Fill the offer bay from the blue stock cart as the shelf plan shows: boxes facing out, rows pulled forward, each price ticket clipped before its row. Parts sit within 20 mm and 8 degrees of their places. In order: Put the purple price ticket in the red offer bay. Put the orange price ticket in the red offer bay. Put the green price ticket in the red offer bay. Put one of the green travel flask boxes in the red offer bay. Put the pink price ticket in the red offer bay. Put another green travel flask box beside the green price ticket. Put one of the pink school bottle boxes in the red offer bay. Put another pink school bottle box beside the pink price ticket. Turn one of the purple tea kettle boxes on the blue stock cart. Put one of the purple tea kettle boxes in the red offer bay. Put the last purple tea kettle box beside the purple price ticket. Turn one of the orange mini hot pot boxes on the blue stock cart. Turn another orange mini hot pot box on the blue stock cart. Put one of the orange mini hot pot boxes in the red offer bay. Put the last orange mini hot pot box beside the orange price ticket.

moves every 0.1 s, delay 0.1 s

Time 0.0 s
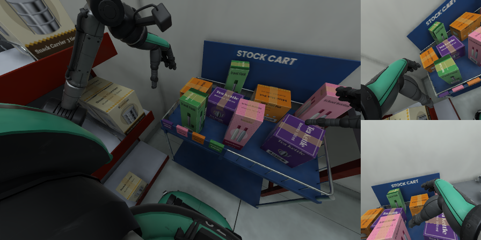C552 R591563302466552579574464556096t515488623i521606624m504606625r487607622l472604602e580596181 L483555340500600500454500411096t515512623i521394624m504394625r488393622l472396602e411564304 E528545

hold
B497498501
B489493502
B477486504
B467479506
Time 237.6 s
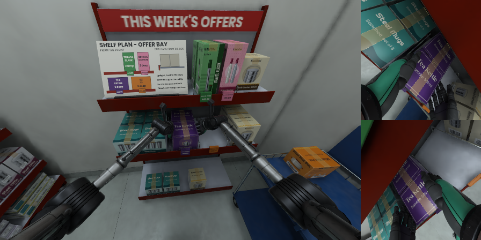C538 R512617384411539524545564562029t555604574i528644597m504653600r483645597l460623585e576588278 L503619383581540544558436450030t556396575i527356597m505347602r483355597l461377585e434591277 E500536

Rm500501498r499497503 L500499501i499504504m499503504l500503503
Rm500500502r499498502
Ri500496504m500499503 Lm499501501
Ri500496504m500499503l500501500 Lm499502502r499501501
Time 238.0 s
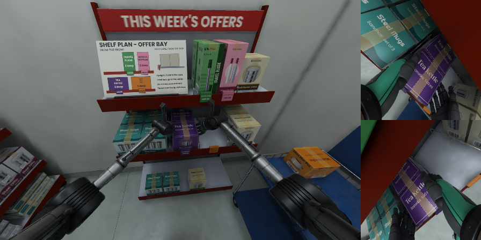C538 R513617384412540525546564562029t555604574i526642599m504653599r482643599l460622586e576588277 L502619383580541544560437451028t556396575i527358598m505348604r483357600l461379587e434591277 E500536

Ri500497503m500498503r499500500 Lm499502501
R498500499m500500501 Lm500501500r499501500l499500501
R499500499m500501500l500500499 L501499499i500501501m500500499
R501500499i501497503r500500499l500501498 L499499499m500501501r500500499
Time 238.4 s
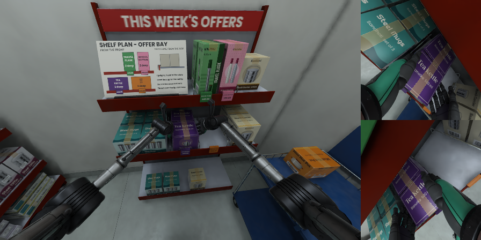C538 R513617384411539525546564562028t555604574i526642598m504652603r482644598l460623585e576588278 L502619383580541544559437451028t556396575i527358598m504349604r482357599l461379587e434591277 E500536

R502499499i501498502 L497499499r500501501l500501500
R502499499r501501499l500501498 L496499499i499501501m500499499r500499499l500501501
R503499500 L496500499m500498498l500500499
R503500500 L496500499i500499499r500498498l500498498
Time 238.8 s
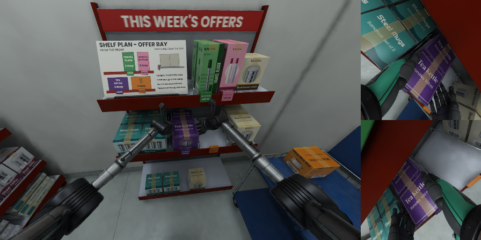C538 R513617384411539524545564562028t555604574i527641599m504653602r482644598l461622587e577588277 L501619382581540544559436450027t556396575i527359599m504349604r482357599l460379587e433592276 E500536

Ri500501500 Li500498498
Ri500503497
Rl499502498 Li500499499
Ri500502497
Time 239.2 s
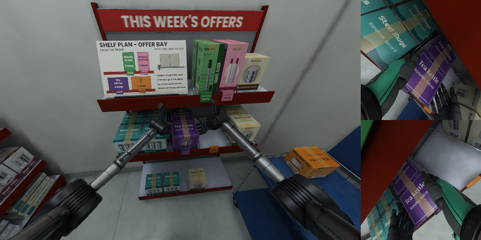C538 R514617384411539524545564562029t555604574i527643598m504653602r483645597l461621588e577588277 L501619382581540544558436450029t556396575i526357597m504347602r482355597l460377585e433592276 E500536

Ri500503497l499502497
Ri500503497l500502498
Ri500502497
Ri500502498l500499500
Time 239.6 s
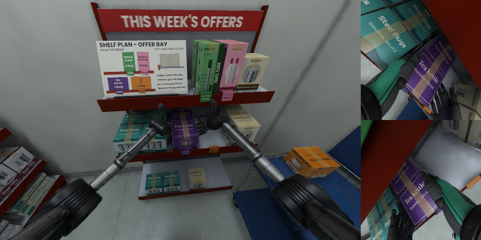C538 R514617384411539524545564562029t555604574i527644597m504653602r483645597l460623585e577588277 L501619382581540544558436450029t556396575i526357597m504347602r482355597l460377585e433592276 E500536

Rl500499501
Ri500501498 L499499500
Ri500502498
hold
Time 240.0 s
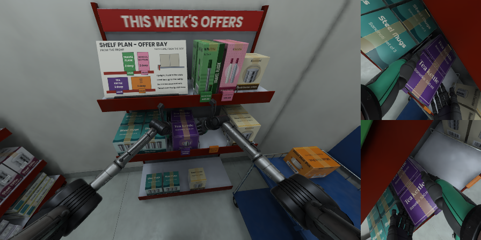C538 R514617384411539524545564562029t555604574i526643597m504653602r483645597l460623585e577588277 L500619382581540544558436450029t556396575i526357597m504347602r482355597l460377585e432592276 E500536

Ri500501498
Ri501502498
hold
R501494495i500501498 L501495495
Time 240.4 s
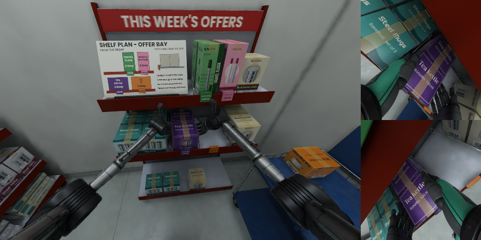C538 R514617384411539524545564562029t555604574i526642599m504653602r483645597l460623585e577588277 L500618382581540544558436450029t556396575i526357597m504347602r482355597l460377585e432592276 E500536

R502487489i500502498 L501488489
R503481482 L502481481
R503479475i500501498 L503478474
R504479466i500502498 L504480465e485506487
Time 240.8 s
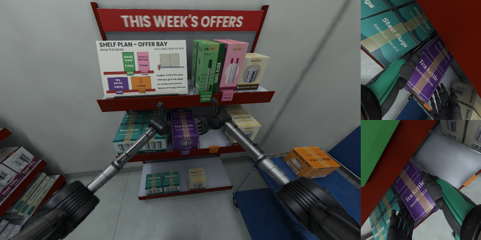C538 R515613380411539524545564562029t555604574i527643598m504653602r483645597l460623585e580588275 L501614378581540544559436450029t556396575i526357597m504347602r482355597l460377585e431593274 E500536

R504482457 L504482457
R506484451i500501498 L504485451499501500500
R508487448499498499500i500502498e532501470 L504486448498502502500
R517492451499494496500 L499493449496504506500
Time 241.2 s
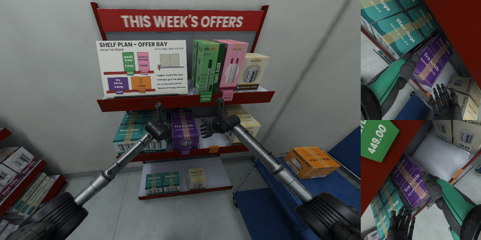C538 R517606364411539525545564562029t555604574i527643597m504653602r483645597l460623585e590591265 L502607363580540544559436451029t556396575i526357597m504347602r482355597l460377585e425596268 E500536

R528499457498490492500i500501498 L491503452494507510500e479498488
R540504467498487489500i500502498 L482515457493509512500
R548507476498486487500 L476524460493509513500
R552510484498485486500i500501498 L472531463493508512500
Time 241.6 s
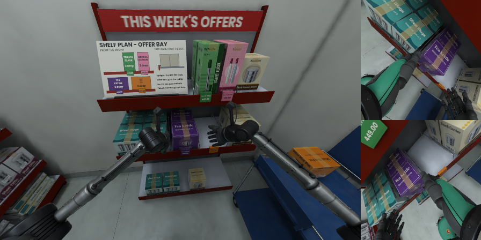C538 R527605347414548515545561565029t555604574i526642599m504653602r483645597l460623585e604586255 L499608343578552535562440450029t556396575i526357597m504347602r482355597l460377585e417596262 E500536

R554511490499486486500i501502498 L471534466494507511500
R555512494500486487500 L470536469495506510500
R555512497500486487500 L469537470496506509500e470489476
R555512498501487487500 L469537471496505508500e471486477
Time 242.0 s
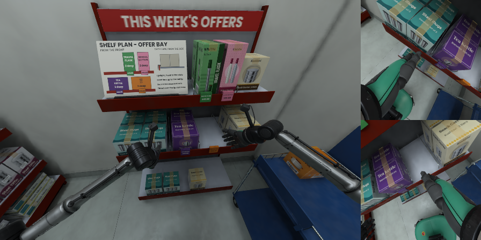C538 R548610341423564498543554573029t555604574i527643598m504653602r483645597l460623585e615576249 L488621329572566524567446449029t556396575i526357597m504347602r482355597l460377585e406595252 E500536

R554513499501487487500 L469538472496505508500
R554514498502487487500i500501498 L470538473497504508500
R553515498503487487500 L470539473497504508500
R553515498504488487500 L471539473497504508500
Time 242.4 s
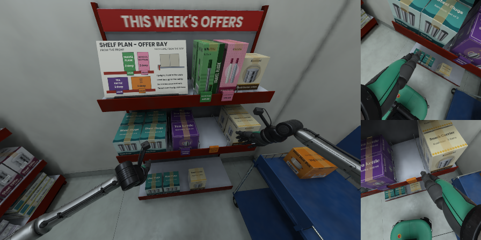C538 R570615340436576486537545581030t555604574i527644597m504653602r483645597l460623585e620569246 L475637318565574516569451447029t556396575i526357597m504347602r482355597l460377585e395589243 E500536

R553515498504488487500i500501498 L471540473497504508500
R554516497504487488500i500501498 L471540473498504507500
R553517496505487488500i500502497 L471540473498504507500
R553517495506487488500i500502497 L472540472498504507500e491489488
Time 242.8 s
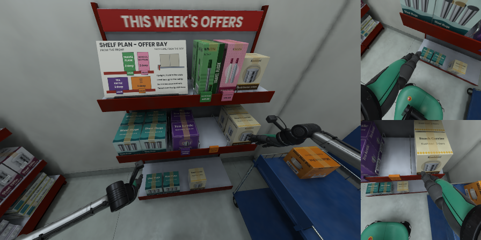C538 R592622339453586481529535589028t555604574i527642600m504653602r483645597l460623585e623565243 L463653307558581509571456444029t556396575i526357597m504347602r482355597l460377585e389584235 E500536

R552518493506487488500 L473540472498504507500e493492490
R550517492507488488500 L473540471498504507500e496495490
R547518490507488489500 L475540470498503507500e499499489
R539514491506490491500 L476540469499503508500
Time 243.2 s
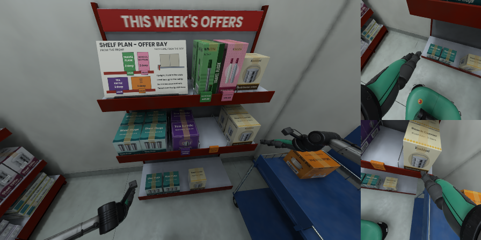C538 R613629337471594482517524596028t555604574i526641600m504653602r483645597l460623585e625562239 L452669295550587504571462441029t556396575i526357597m504347602r482355597l460377585e386581230 E500536

R528511493504493493500 L477540469499503508500
R516506496503496496500 L478540467498504507500
L480539466499504507500
L483538465499504507500
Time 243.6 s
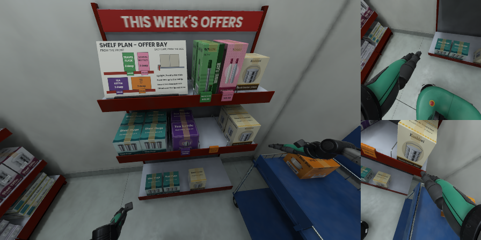C538 R626634334482597485508516598028t555604574i526641600m504653602r483645597l460623585e625560237 L442686283541591500572468438029t556396575i526357597m504347602r482355597l460377585e387582226 E500536

L486535464499503507500
L490527470499502506500
L494519477500502504500e506507494
L497511488500501502500
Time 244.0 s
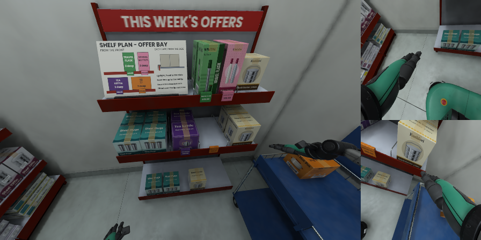C538 R626634334482597486508516598028t555604574i526641600m504653602r483645597l460623585e625560237 L435700269533594496571473435029t556396575i526357597m504347602r482355597l460377585e391586220 E500536

hold
hold
hold
hold
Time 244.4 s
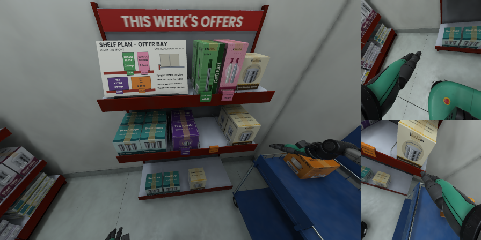C538 R626634334482597486508516598028t555604574i526641600m504653602r483645597l460623585e626560237 L435702266531595496571474435029t556396575i526357597m504347602r482355597l460377585e391587220 E500536

B503497499
B510491498
B519483495
B528475493
B536469491
